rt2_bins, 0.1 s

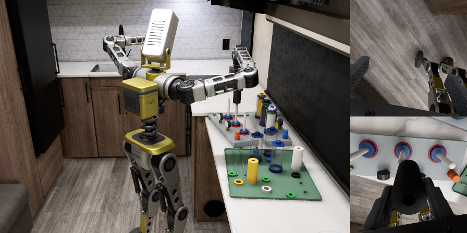R 475 -191 278, -1 0 -100, -19 -98 0, 44. L 359 395 296, 0 0 -100, 0 -100 0, 110. Base. Camera -1020 -1314 862, 62 69 -38, 74 -67 -1

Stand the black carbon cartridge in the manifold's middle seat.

0 131 130 127 128 128 130 177 128 128 128 128 128 128 0 128 128 128
